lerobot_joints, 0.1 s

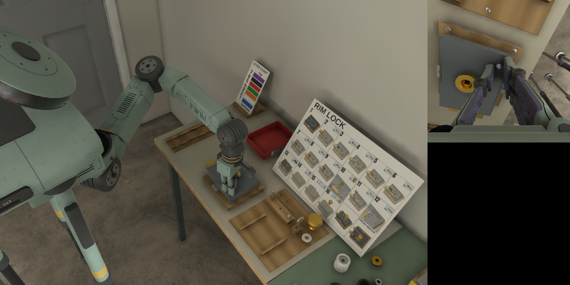R joints -31 109 84 121 71 85 -11, 567 -215 67, 0 0 -100, -98 -19 0, 16. Torso joints 545. Base. Camera 21 -814 1106, 43 55 -72, 77 -63 -1
{"j1.pos": -30.9, "j2.pos": 108.7, "j3.pos": 84.4, "j4.pos": 121.0, "j5.pos": 71.0, "j6.pos": 85.2, "j7.pos": -11.4, "grip.pos": 13, "t1.pos": 545.1, "forward.pos": 0.0, "left.pos": 0.0, "turn_left.pos": 0.0}

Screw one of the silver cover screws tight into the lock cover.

{"j1.pos": -30.6, "j2.pos": 108.3, "j3.pos": 84.1, "j4.pos": 121.2, "j5.pos": 71.1, "j6.pos": 85.5, "j7.pos": -42.2, "grip.pos": 13, "t1.pos": 545.0, "forward.pos": 0.1, "left.pos": 0.0, "turn_left.pos": 0.0}
